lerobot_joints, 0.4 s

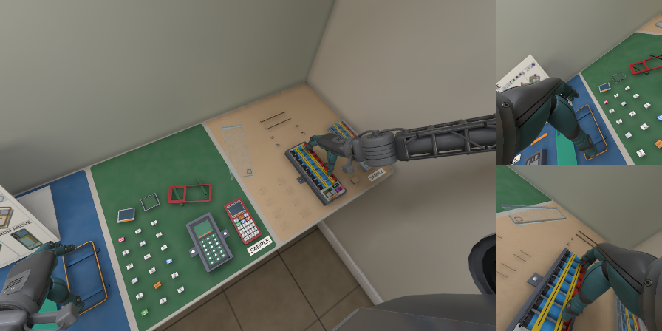R joints -2 90 -47 123 5 -33 85, 370 -389 874, 2 0 -100, 100 1 2, 96, tips 16 -10 124, 22 104 125, 5 100 126, -10 40 66. L joints -31 46 9 142 26 -71 32, 368 312 980, 0 1 -100, -100 0 0, 96, tips 15 12 123, 21 -106 124, 4 -106 125, -13 -107 122. Torso joints 451. Base. Camera 184 50 1499, 39 -30 -87, -51 -86 7
{"right_j1.pos": -2.0, "right_j2.pos": 90.3, "right_j3.pos": -47.2, "right_j4.pos": 123.5, "right_j5.pos": 5.4, "right_j6.pos": -32.8, "right_j7.pos": 85.4, "right_grip.pos": 100, "right_thumb_x.pos": 15.9, "right_thumb_y.pos": -10.5, "right_thumb_z.pos": 123.6, "right_index_x.pos": 21.8, "right_index_y.pos": 103.6, "right_index_z.pos": 124.8, "right_middle_x.pos": 5.1, "right_middle_y.pos": 100.0, "right_middle_z.pos": 125.6, "right_ring_x.pos": -9.8, "right_ring_y.pos": 40.3, "right_ring_z.pos": 65.9, "left_j1.pos": -30.6, "left_j2.pos": 46.2, "left_j3.pos": 9.1, "left_j4.pos": 142.0, "left_j5.pos": 26.0, "left_j6.pos": -70.9, "left_j7.pos": 31.9, "left_grip.pos": 100, "left_thumb_x.pos": 15.0, "left_thumb_y.pos": 12.0, "left_thumb_z.pos": 123.1, "left_index_x.pos": 21.1, "left_index_y.pos": -105.6, "left_index_z.pos": 124.2, "left_middle_x.pos": 4.0, "left_middle_y.pos": -106.2, "left_middle_z.pos": 125.3, "left_ring_x.pos": -12.6, "left_ring_y.pos": -106.9, "left_ring_z.pos": 121.5, "t1.pos": 451.4, "forward.pos": 0.0, "left.pos": 0.0, "turn_left.pos": 0.0}

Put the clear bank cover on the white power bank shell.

{"right_j1.pos": -0.3, "right_j2.pos": 87.3, "right_j3.pos": -45.9, "right_j4.pos": 122.3, "right_j5.pos": 11.4, "right_j6.pos": -31.7, "right_j7.pos": 74.9, "right_grip.pos": 95, "right_thumb_x.pos": 14.7, "right_thumb_y.pos": -6.6, "right_thumb_z.pos": 124.3, "right_index_x.pos": 24.1, "right_index_y.pos": 98.0, "right_index_z.pos": 125.5, "right_middle_x.pos": 6.3, "right_middle_y.pos": 101.7, "right_middle_z.pos": 125.5, "right_ring_x.pos": -9.8, "right_ring_y.pos": 40.3, "right_ring_z.pos": 65.6, "left_j1.pos": -30.6, "left_j2.pos": 46.3, "left_j3.pos": 9.2, "left_j4.pos": 141.9, "left_j5.pos": 26.1, "left_j6.pos": -70.9, "left_j7.pos": 31.8, "left_grip.pos": 100, "left_thumb_x.pos": 15.0, "left_thumb_y.pos": 12.0, "left_thumb_z.pos": 123.1, "left_index_x.pos": 21.1, "left_index_y.pos": -105.6, "left_index_z.pos": 124.2, "left_middle_x.pos": 4.0, "left_middle_y.pos": -106.2, "left_middle_z.pos": 125.3, "left_ring_x.pos": -12.6, "left_ring_y.pos": -106.9, "left_ring_z.pos": 121.5, "t1.pos": 451.3, "forward.pos": 0.0, "left.pos": -0.2, "turn_left.pos": 0.0}
